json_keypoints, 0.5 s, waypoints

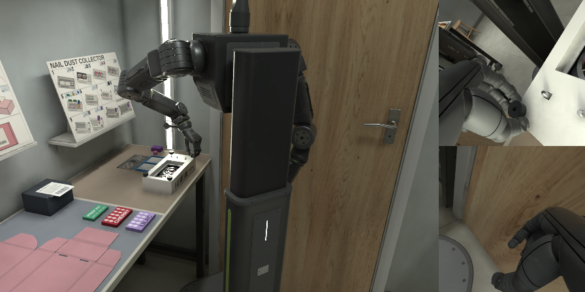R 124 -213 525, -13 22 -97, 89 -41 -22, 22, tips 12 15 104, 13 64 105, 5 37 62, -9 34 55, -18 33 49. L 356 34 835, 0 -1 -100, 93 36 0, 17, tips 14 -26 104, 19 -57 106, 3 -54 106, -8 -36 47, -18 -35 42. Base. Camera -882 587 1400, 81 -46 -36, -48 -88 2
{"right": {"points": [140.3, -239.7, 641.1, 105.5, -204.3, 529.8, 143.1, -221.5, 520.6], "thumb": [12.4, 15.3, 104.2], "index": [12.5, 63.7, 105.5], "middle": [5.4, 36.8, 62.0], "ring": [-8.7, 33.9, 55.2], "little": [-18.5, 33.5, 49.3]}, "left": {"points": [355.3, 34.8, 955.3, 373.0, 40.3, 835.3, 338.3, 26.8, 835.3], "thumb": [14.3, -25.8, 104.3], "index": [19.3, -57.4, 105.7], "middle": [3.3, -53.8, 105.6], "ring": [-8.1, -36.4, 47.0], "little": [-18.3, -35.0, 42.4]}, "base": [0.0, 0.0, 0.000]}

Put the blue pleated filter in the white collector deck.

{"right": {"points": [140.0, -239.5, 641.2, 105.2, -204.1, 529.9, 142.8, -221.4, 520.7], "thumb": [12.3, 15.3, 104.2], "index": [12.5, 63.8, 105.5], "middle": [5.4, 36.1, 61.9], "ring": [-8.7, 34.0, 55.4], "little": [-18.0, 33.6, 48.7]}, "left": {"points": [354.4, 35.3, 954.8, 376.9, 43.2, 834.8, 332.4, 26.1, 834.8], "thumb": [13.4, -19.6, 104.3], "index": [20.3, -59.4, 105.5], "middle": [5.0, -60.1, 105.5], "ring": [-8.1, -33.8, 54.0], "little": [-17.4, -32.8, 48.7]}, "base": [-0.1, 0.0, 0.000]}
